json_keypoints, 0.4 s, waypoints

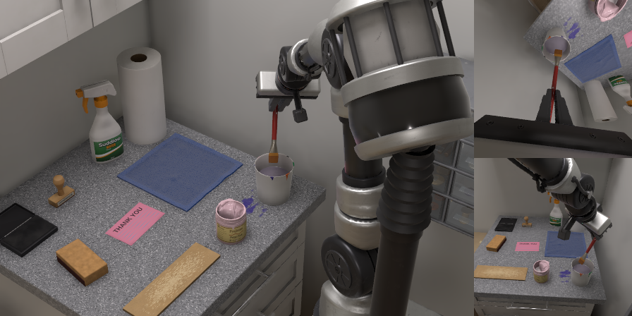R 437 -351 1146, 47 -42 -78, 74 66 9, 9. Camera -378 891 2149, 47 -63 -61, -81 -59 -1
{"arm": {"points": [380.6, -301.1, 1238.7, 426.1, -361.1, 1144.2, 447.8, -341.8, 1146.9]}}

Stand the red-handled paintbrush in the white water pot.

{"arm": {"points": [379.4, -298.3, 1195.1, 426.6, -356.7, 1100.7, 444.7, -340.6, 1103.0]}}
